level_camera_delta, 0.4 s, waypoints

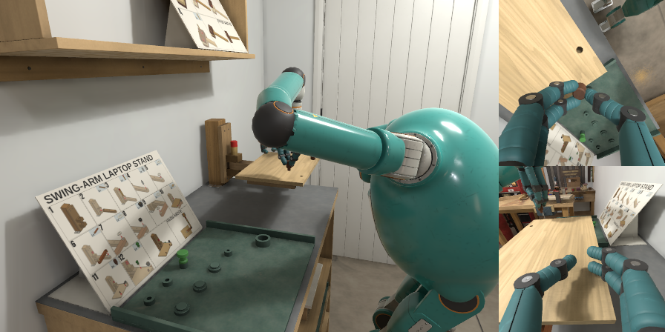R 71 299 1221, -33 26 -91, -94 0 35, 14, tips 0 -16 145, 12 15 146, -12 15 146. L 112 268 935, -3 100 0, 48 2 -88, 5, tips 0 11 145, 12 -13 147, -12 -9 146. Base. Camera 510, -1 29 96, 100 3 0

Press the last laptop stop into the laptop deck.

R500501500500500500499t500501500i500501500m500500501 L538514527500500499495t500480490i500520490m500512494 B499500500
